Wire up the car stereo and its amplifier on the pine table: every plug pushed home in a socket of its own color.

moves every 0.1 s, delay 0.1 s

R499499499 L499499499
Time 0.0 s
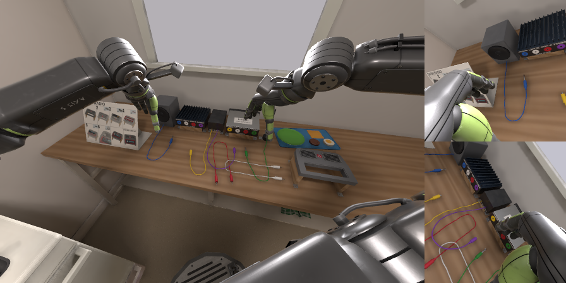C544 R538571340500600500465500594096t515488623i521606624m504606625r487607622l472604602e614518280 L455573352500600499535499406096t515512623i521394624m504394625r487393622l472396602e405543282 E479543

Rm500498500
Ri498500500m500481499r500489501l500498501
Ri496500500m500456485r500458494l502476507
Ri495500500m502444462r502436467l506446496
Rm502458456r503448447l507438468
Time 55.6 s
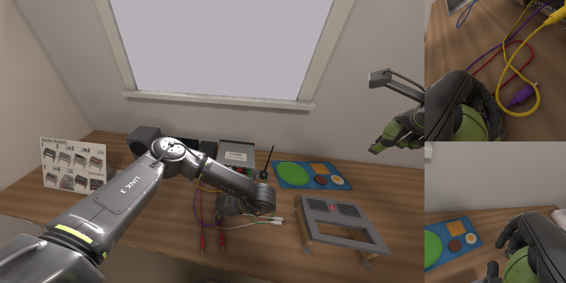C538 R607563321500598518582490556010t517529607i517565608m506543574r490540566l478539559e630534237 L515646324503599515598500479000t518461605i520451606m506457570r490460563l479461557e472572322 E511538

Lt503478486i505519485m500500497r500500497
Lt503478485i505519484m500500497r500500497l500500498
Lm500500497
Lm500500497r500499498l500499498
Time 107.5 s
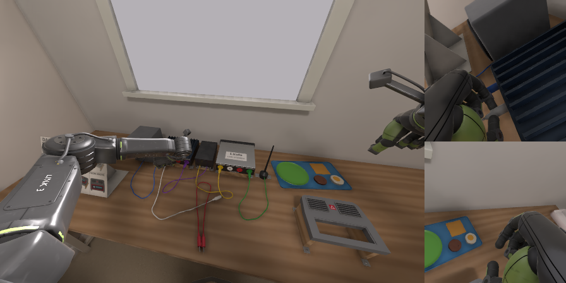C538 R608563321500598518582490556010t517529607i517565608m506543574r490540566l478539559e630534237 L448633372495598521597510478000t515463605i518443608m506456563r490458556l478459551e415565319 E511538

L499500501
L500500503
hold
hold
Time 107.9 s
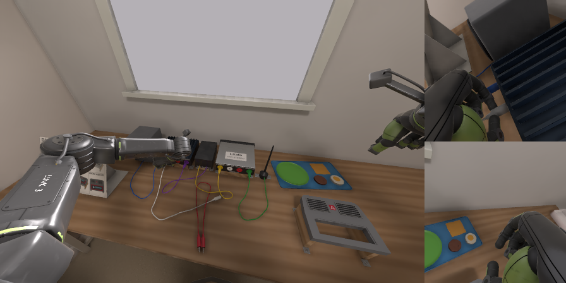C538 R607563321500598518582490556010t517529607i517565608m506543574r490540566l478539559e630534237 L447633372495598521597510478000t515463605i518443608m506456563r490458556l478459551e414565319 E511538

hold
L499500500
hold
hold
hold
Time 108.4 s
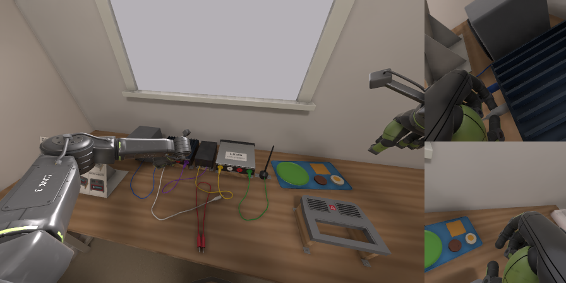C538 R608563321500598518582490556010t517529607i517565608m506543574r490540566l478539559e630534237 L447633372495598521597510478000t516464606i518443608m506456563r490458556l478459551e414565318 E511538

L499499499
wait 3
Lt503484491i504517490r500499500
Lt501495498i501505498r500499500
Lt500501500i500499500r500501500
Lt500504501i500497500r500501500
Lt500505501i499494499m500500501
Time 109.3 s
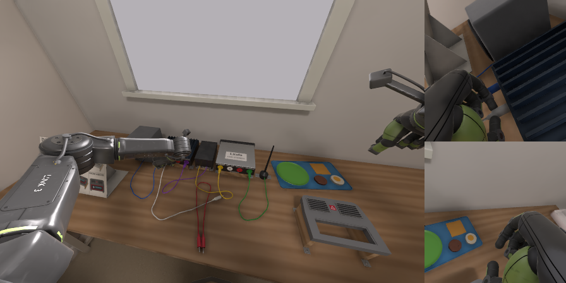C538 R607563321500598518582490556010t517529607i517565608m506543574r490540566l478539559e630534237 L447633372495598521597510478002t516465606i518442609m506456563r490458556l478459551e414565318 E511538

Lt501507500i499493499m500501505r500501502l500501501
L500500500m500500506r500501506l501502505
Lt502501500i500498500m500500506l501501504
Lm500500506l501501503
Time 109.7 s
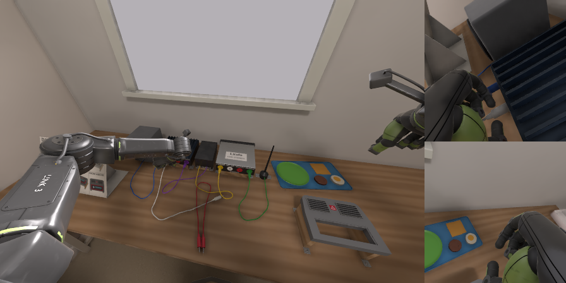C538 R607563321500598518582490556010t517529607i517565608m506543574r490540566l478539559e630534237 L448633372495598521597510478011t517472606i518435607m506456569r490459561l478460555e414565318 E511538

Lm500501505r500500502l500500502
L499498499m500500502r500500502
L498492498m500500502r500500502l500500502
L499484496500501500500r500500502
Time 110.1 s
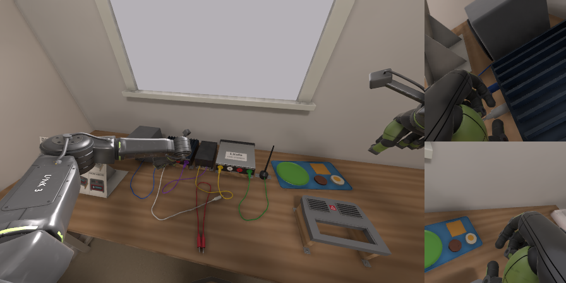C538 R607563321500598518582490556010t517529607i517565608m506543574r490540566l478539559e630534237 L447633372495598520597510478010t518471607i518435608m506457573r490459563l478460556e414565318 E511538

L503478489500504500500r500500502l500500502
L510477482499508499500
L522483476499512499500
L533491472499515499500r500500501l501500501
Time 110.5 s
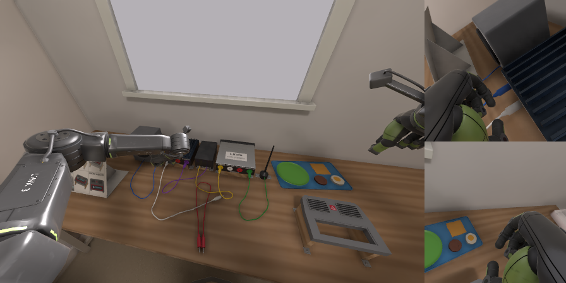C538 R607563321500598518582490556010t517529607i517565608m506543574r490540566l478539559e630534237 L451624366497598520595509470010t518470607i518435608m506457574r490459565l478461558e411561316 E511538

L538498471498517499500
L540501472498518498500
Re500500500 L541502472498518498500e518494509
L541502472498517499500e524489511
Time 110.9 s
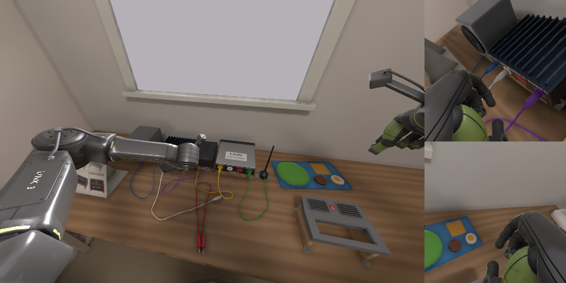C538 R607563321500598518582490556010t517529607i517565608m506543574r490540566l478539559e630534237 L467624354504598518584506446010t518470607i518435608m506457574r490459566l479461559e414560318 E511538

Re500500500 L540502472498517499500e524494510
L540504472498517499500e524501509
L538508472497518499500e525506508
L537509474498517499500e526505508
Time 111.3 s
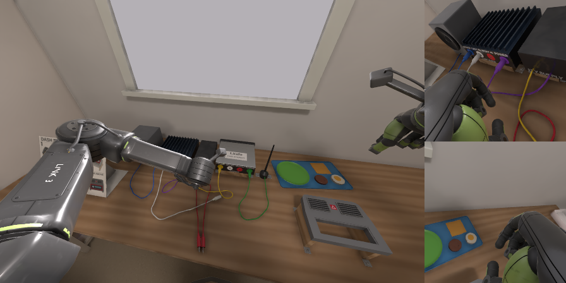C538 R607562321500598518582490556010t517529607i517565608m506543574r490540566l478539559e630534237 L485625341509599514567504426010t518470607i518435608m506457574r490459566l479461559e425557322 E511538

L533517477498516499500
L527525480498515499500
L518524485498513499500
L510520490499510499500
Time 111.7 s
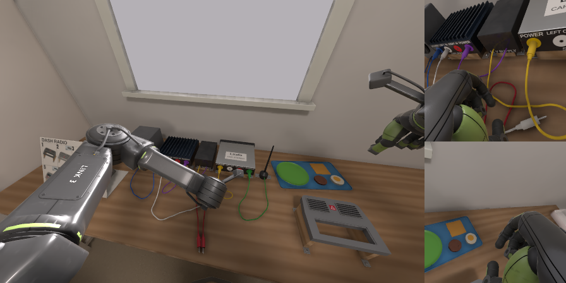C538 R607563321500598518582490556010t517529607i517565608m506543574r490540566l478539559e630534237 L499634332512599508548501412010t518470607i518435608m506457574r490459566l479461559e435562325 E511538

L504511495
hold
L499499500500500500500
hold
L500500500
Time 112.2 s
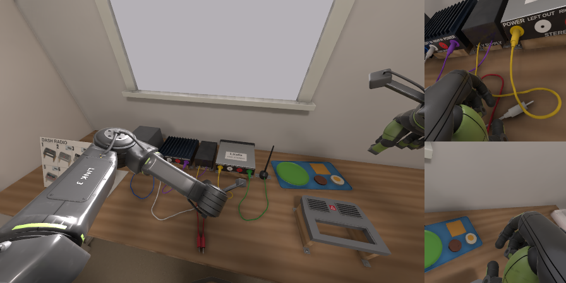C538 R607563321500598518582490556010t517529607i517565608m506543574r490540566l478539559e630534237 L501639330513599506542500409010t518470607i518435608m506457574r490459566l479461559e438566325 E511538

L506506503
L511512505
L510514505500501500500
L507511503
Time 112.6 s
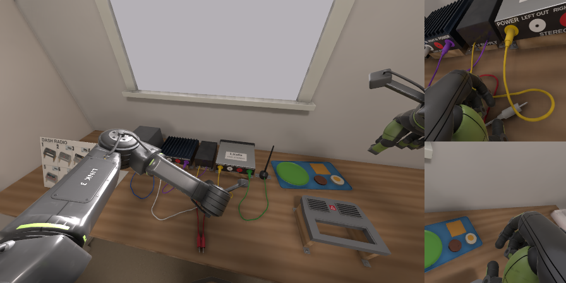C538 R607563321500598518582490556010t517529607i517565608m506543574r490540566l478539559e630534237 L505642332513599506542500409010t518470607i518435608m506457574r490459566l479461559e441568325 E511538

L502507501
L500504500
hold
hold
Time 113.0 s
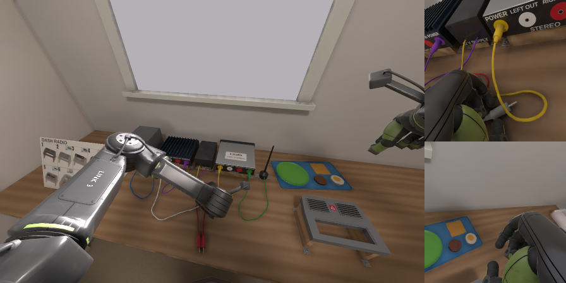C538 R607563321500598518582490556010t517529607i517565608m506543574r490540566l478539559e630534237 L506646332513599506541500409010t518470607i518435608m506457574r490459566l479461559e442570325 E511538

hold
Lt500499500i500501500
Lt500495500i500505500
hold
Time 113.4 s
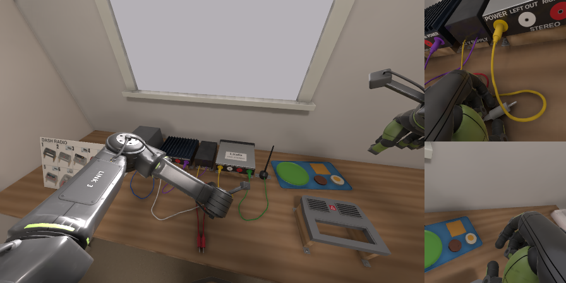C538 R607563321500598518582490556010t517529607i517565608m506543574r490540566l478539559e630534237 L506646333513599506541500409010t518470607i518435608m506457574r490459566l479461559e442570325 E511538

Li501505500
Li501505500
Li501505500
Lt500498498i500505497r500500499
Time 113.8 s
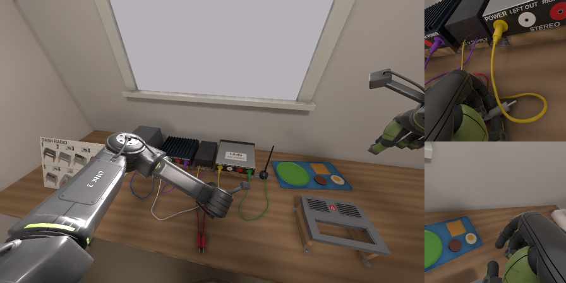C538 R607563321500598518582490556010t517529607i517565608m506543574r490540566l478539559e630534237 L506646333513599506541500409003t518466607i518440608m506457574r490459566l479461559e442570325 E511538

Lt501487493i502514492m500500497r500500497l500500498
Lt503479486i505520485
Lt503478486i503521485m500500497r500500497l501500497
Li500520486m500500497r500500497
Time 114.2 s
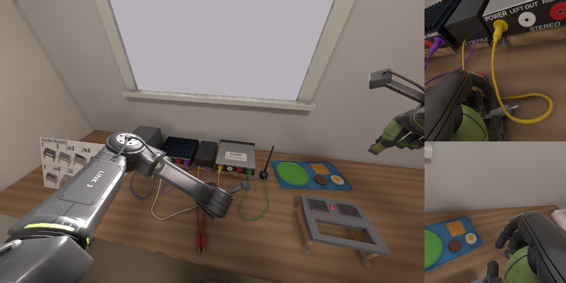C538 R607563321500598518582490556010t517529607i517565608m506543574r490540566l478539559e630534237 L506646333513599506541500409000t517465606i523444607m506457572r490459564l479461558e442570325 E511538

Lm500500497l501499498
Lt503478487i504521485m500500497r500500497l500500498
Li504522484m500500497l500500498
Lt504478486m500500497r500500497l500500498
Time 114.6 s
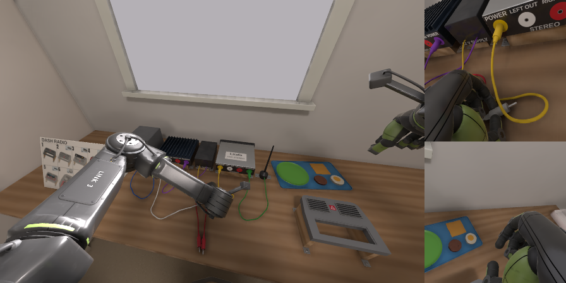C538 R607563321500598518582490556010t517529607i517565608m506543574r490540566l478539559e630534237 L506646333513599506541500409000t517464606i519443608m506457568r490459561l479460555e442570325 E511538

hold
Lm500500497r500499497l500499498
hold
L499499496
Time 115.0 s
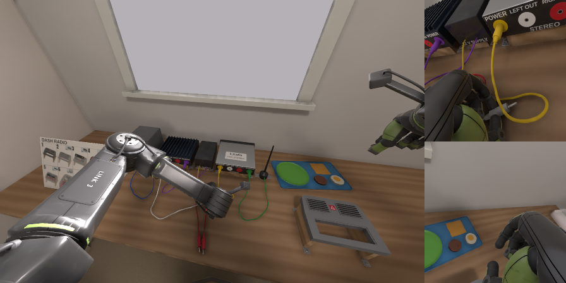C538 R607563321500598518582490556010t517529607i517565608m506543574r490540566l478539559e630534237 L506646333513599506541500409000t517464606i519443608m506456564r491459557l479460552e442570325 E511538

L500498489m500499499r499499499l500499499
L501495483500498499500
L501489480500495499500
L501483479501491500500e518491502
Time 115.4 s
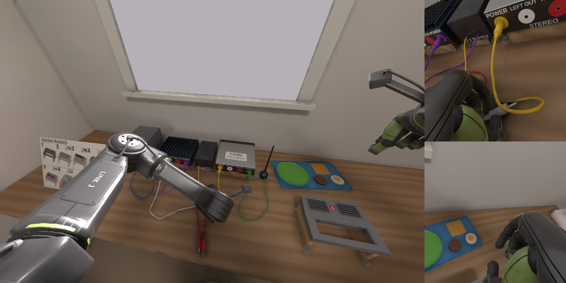C538 R607563321500598518582490556010t517529607i517565608m506543574r490540566l478539559e630534237 L506645329514599506542500409000t517464606i519443608m506456563r490458556l478458551e444570325 E511538

L501477482502486500500e526478503
L504473486503483500500e529475502
L509472489502482500500e532478499
Re500500499 L515474493502481500500e535477497
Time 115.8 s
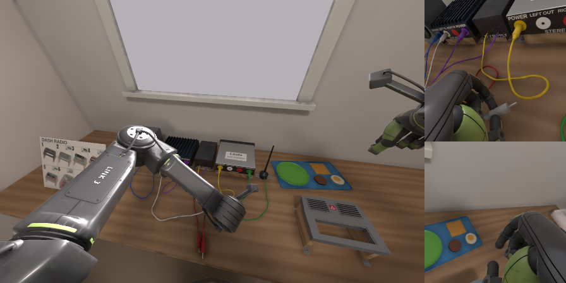C538 R607563321500598518582490556010t517529607i517565608m506543574r490540566l478539559e630534237 L507636321513599512558502419000t517464606i519443608m506456563r490458556l478458551e453564326 E511538

L521479497502481500500e540476493
L525485502503482500500e539480491
L524491510503482500500e528498493
L518498518502482500500e515521497
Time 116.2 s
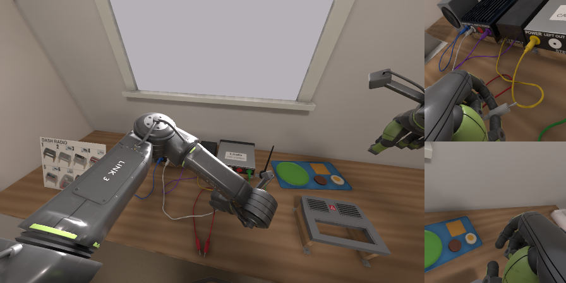C538 R607563321500598518582490556010t517529607i517565608m506543574r490540566l478539559e630534237 L516627320508598518579505438000t517464606i519443608m506456563r490458556l478458551e469554323 E511538

L508506525502482500500e505532499
L499511528503482500500e502525499
L494513528503482501500
L494511526503483501500
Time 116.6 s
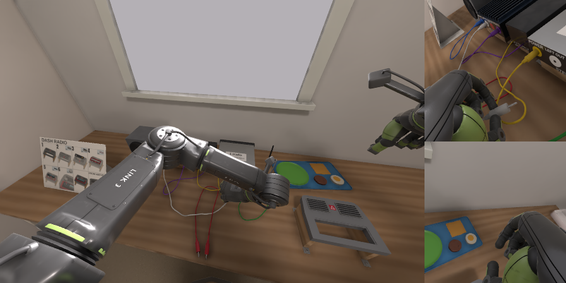C538 R607563321500598518582490556010t517529607i517565608m506543574r490540566l478539559e630534237 L520629332501597523594507466000t517464606i519443608m506456563r490458556l478458551e474565322 E511538

L494511523503485501500
L495509518502488500500
L497504510501494500500
hold
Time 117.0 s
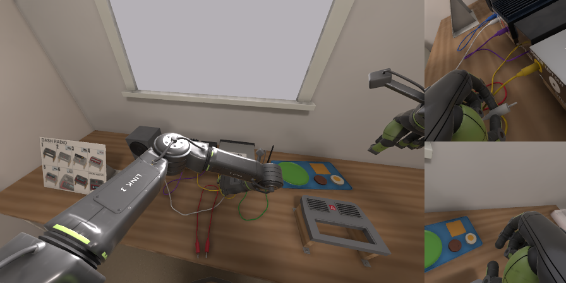C538 R607563321500598518582490556010t517529607i517565608m506543574r490540566l478539559e629534237 L518634341495596526598510485000t517464606i519443608m506456563r490458556l478458551e475568321 E511538

hold
L501497508497500500500e502504499
L503496518494499500500e505505498
L503497522492499501500e510503496
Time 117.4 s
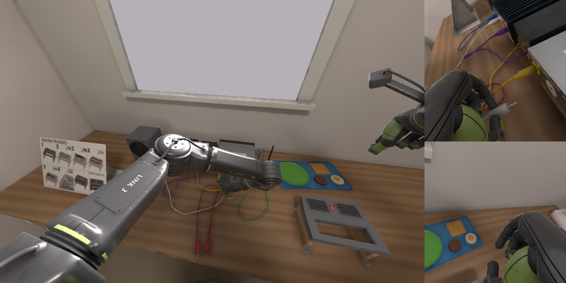C538 R607563321500598518582490556010t517529607i517565608m506543574r490540566l478539559e630534237 L518634343494597524599510486000t517464606i519443608m506456563r490458556l478458551e476569321 E511538

L503497522493500501500
L502497517496500501500
L501498510
L500498505
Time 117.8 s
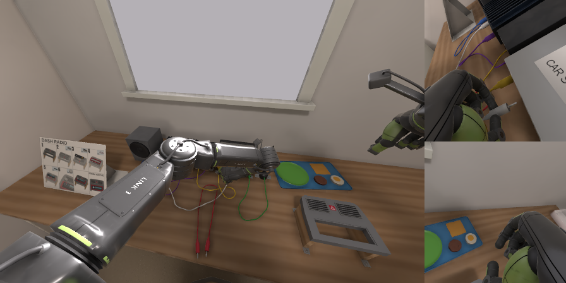C538 R607563321500598518582490556010t517529607i517565608m506543574r490540566l478539559e629534237 L520634351492599514599510487000t517464606i519443608m506456563r490458556l478458551e480570319 E511538

hold
hold
hold
L499499500
L500500502e501505498
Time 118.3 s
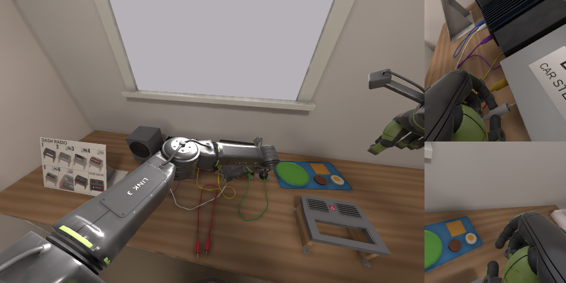C538 R607563321500598518582490556010t517529607i517565608m506543574r490540566l478539559e630534237 L520633353492599514599510487000t517464606i519443608m506456563r490458556l478458551e481570319 E511538

L500500503e502507498
L500499503e502506498
L500498503
L500499504
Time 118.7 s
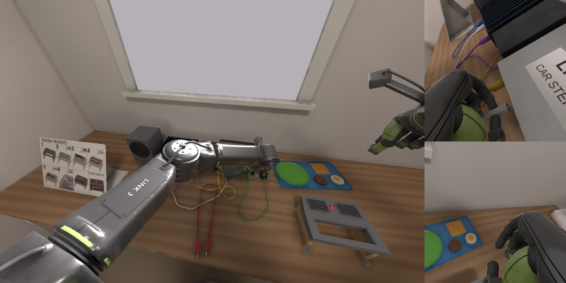C538 R607563321500598518582490556010t517529607i517565608m506543574r490540566l478539559e629534237 L521633354492599514599510486000t517464606i519443608m506456563r490458556l478458551e481571318 E511538

L500499506
L500499509
L502498509
L503498510
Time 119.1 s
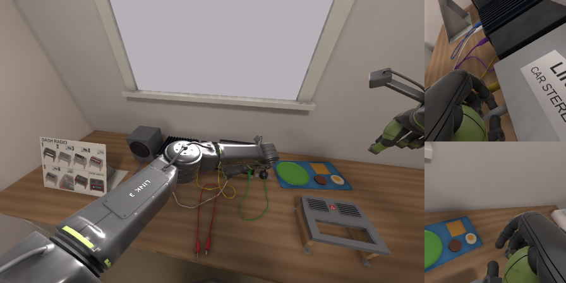C538 R607563321500598518582490556010t517529607i517565608m506543574r490540566l478539559e630534237 L521633356492599514599510487000t516464606i519443608m506456563r490458556l478458551e483572318 E511538

L503499512
L503499512
L503499511
hold
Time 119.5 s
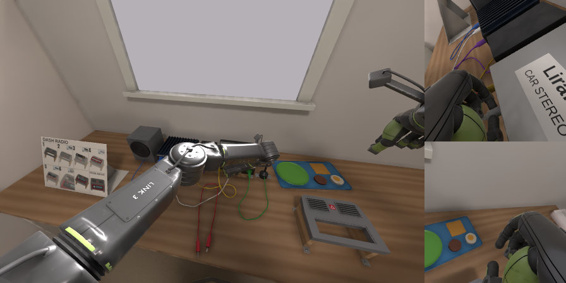C538 R607563321500598518582490556010t517529607i517565608m506543574r490540566l478539559e630534238 L522633359491599514599510487000t514463605i518442609m506456563r490458556l478458551e486572317 E511538

hold
L500499505
L499499501
L498500499
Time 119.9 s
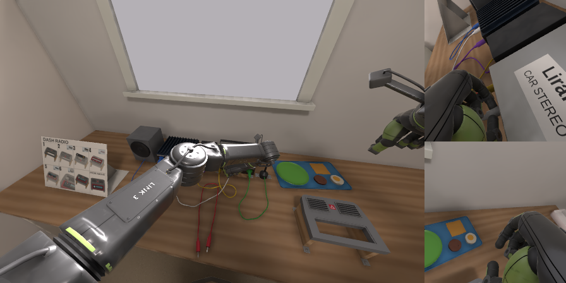C538 R607563321500598518582490556010t517529607i517565608m506543574r490540566l478539559e630534238 L522633359492599514599510487000t514463605i518442609m506456563r490458556l478458551e486572317 E511538

L497499497
L498499499
L499499501
L499499502
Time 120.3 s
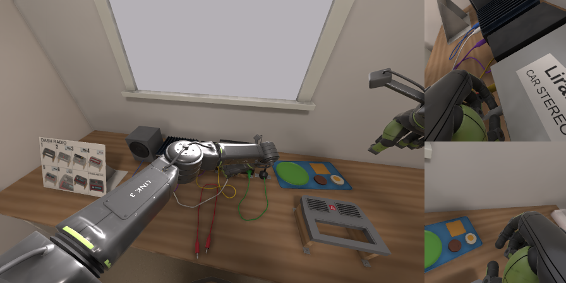C538 R607563321500598518582490556010t517529607i517565608m506543574r490540566l478539559e629534237 L521633357492599514599510487000t516463606i519443609m506456563r490458556l478458551e484571317 E511538

hold
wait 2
L499499500
hold
hold
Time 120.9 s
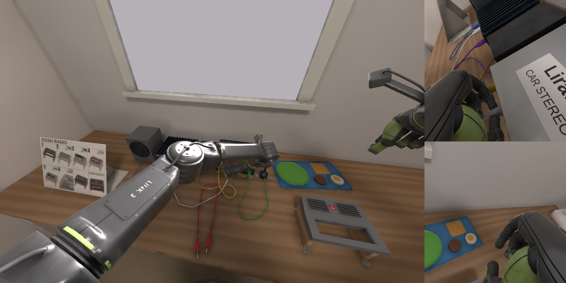C538 R607563321500598518582490556010t517529607i517565608m506543574r490540566l478539559e629534237 L522633358492599514599510487000t516463606i519443609m506456563r490458556l478458551e484571317 E511538

hold
L499499499
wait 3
Lt503484490i503517489r500499500
Lt501495498i501506498
Lt500501500i500499500r500501500
Lt501503500i500497500r500501500
Lt500505500i499494499m500500501
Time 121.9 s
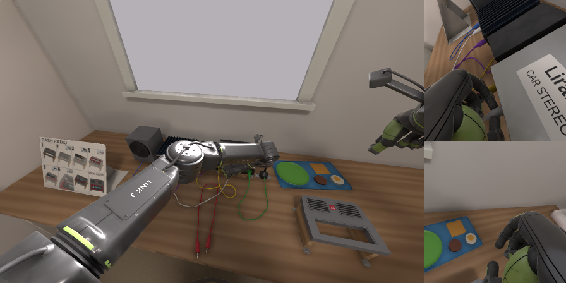C538 R607563321500598518582490556010t517529607i517565608m506543574r490540566l478539559e629534237 L522633358492599514599510487001t515465606i519441609m506456563r490458556l478458551e484571317 E511538

Lt501508502i499493499m500501505r500502503l500502504
Lt502506501m500502507r500501506l500501503
Lt501502500i499498499m500501507l501502506
Lt501499499m500500506r500500503l501501504
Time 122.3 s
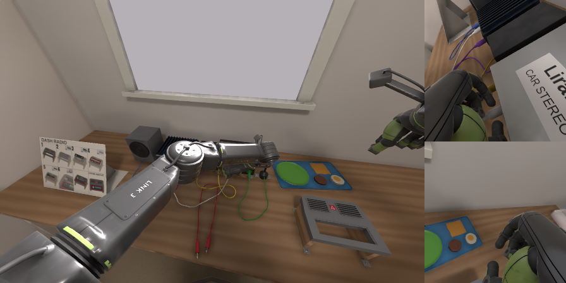C538 R607563321500598518582490556010t517529607i517565608m506543574r490540566l478539559e629534237 L522633357492599514599510487011t517472607i518434608m506457569r490460560l478460554e484571317 E511538

Li500501500m500499504r500500502l501501504
L499497499r500500502l500500502
L498491497m500500502r500500502l500500502
L497485495500501500500m500500501r500500502
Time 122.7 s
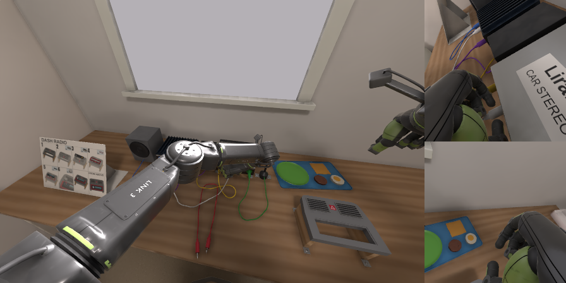C538 R607563321500598518582490556010t517529607i517565608m506543574r490540566l478539559e629534237 L522632357492599514599510487010t517471606i518435608m506456573r490460564l479461559e484571317 E511538

L496483493500505500500r500500502
L497485492500510499500
L497488490500514499500
L497491489500517499500
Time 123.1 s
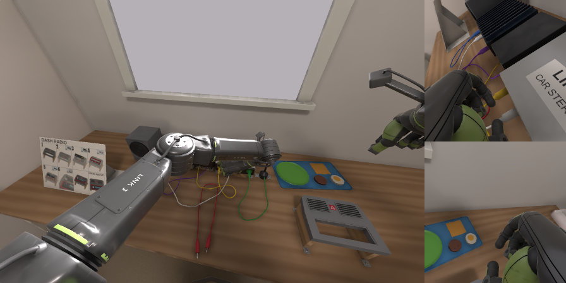C538 R607563321500598518582490556010t517529607i517565608m506543574r490540566l478539559e629534237 L521626354494599515597509476010t517471606i518435608m506457574r490460566l479461560e478567320 E511538

L498493489500519500500
L498495489499519500500e485486505
L498495488499519499500
L497496488500519499500
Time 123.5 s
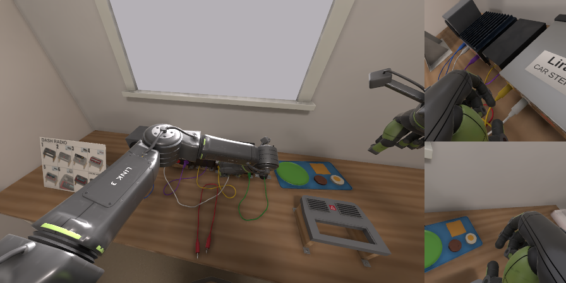C538 R607563321500598518582490556010t517529607i517565608m506543574r490540566l478539559e630534237 L520624350499599516586509450010t517471606i518435608m506457574r490460566l479461560e471562323 E511538

L497497487500519500500
L498497487500519500500
L498498488499518499500
L498499488499518499500
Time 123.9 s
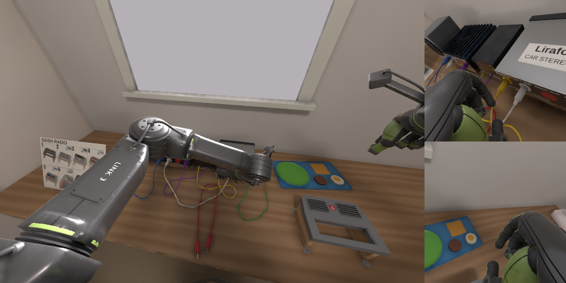C538 R607563321500598518582490556010t517529607i517565608m506543574r490540566l478539559e630534237 L520623344504599515568508427010t517471606i518435608m506457574r490460566l479461560e463558325 E511538

L498499488500519500500
L498499488500519500500
L498499487499519499500
L498499488499519499500
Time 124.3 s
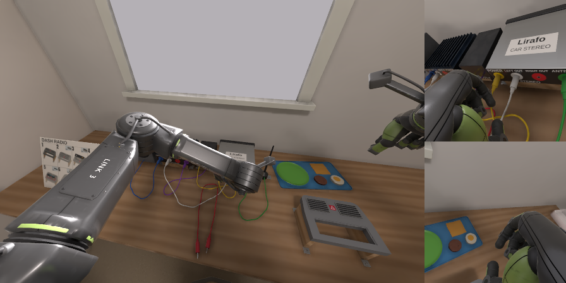C538 R607563321500598518582490556010t517529607i517565608m506543574r490540566l478539559e630534237 L520623339509599512545507411010t517471606i518435608m506457574r490460566l479461560e457555326 E511538

L497499488499519500500
L498500488500519500500
L499500488500519499500
L498499488499518499500
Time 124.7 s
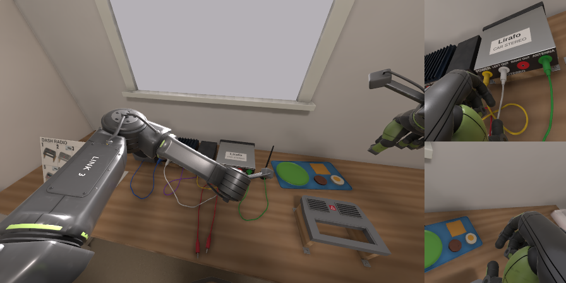C538 R607563321500598518582490556010t517529607i517565608m506543574r490540566l478539559e630534237 L519623334513599508514506401010t517471606i518435608m506457574r490460566l479461560e448552326 E511538

L498499488499518500500
L498500488499519500500
L498500488499519500500
L498499488500519499500
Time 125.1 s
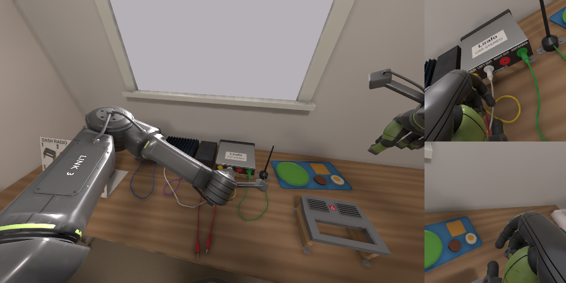C538 R607563321500598518582490556010t517529607i517565608m506543574r490540566l478539559e630534237 L519624329514599503489505401010t517471606i518435608m506457574r490460566l479461560e442551325 E511538

L498499488500519499500
L498500488499519500500
L498500488499519500500
L499499488499519500500
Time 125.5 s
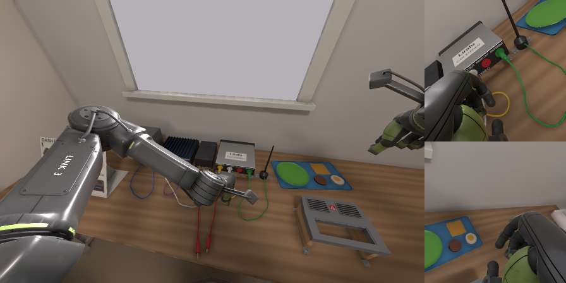C538 R607563321500598518582490556010t517529607i517565608m506543574r490540566l478539559e630534237 L519624324515599498461504408010t517471606i518435608m506457574r490460566l479461560e434550324 E511538

L499499488500519500500
L498500488500518500500
L498500487499519500500
L499500487499519500500
